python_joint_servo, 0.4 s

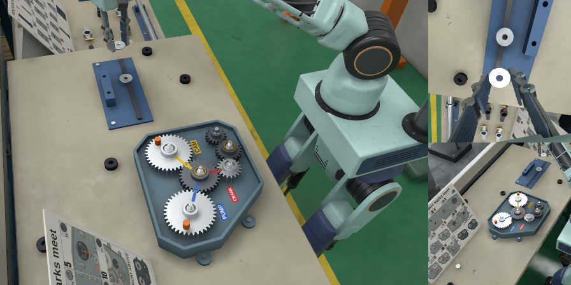R joints 25 62 -45 62 41 70 -1, 475 -461 100, 0 0 -100, 91 42 0, 36. Torso joints 405. Base. Camera 605 551 828, -27 -60 -75, -94 34 7
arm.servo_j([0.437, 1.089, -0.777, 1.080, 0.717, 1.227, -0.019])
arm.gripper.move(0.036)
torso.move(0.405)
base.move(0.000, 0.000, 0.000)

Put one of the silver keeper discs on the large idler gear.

arm.servo_j([0.327, 0.969, -0.785, 1.280, 0.680, 1.168, -0.065])
arm.gripper.move(0.024)
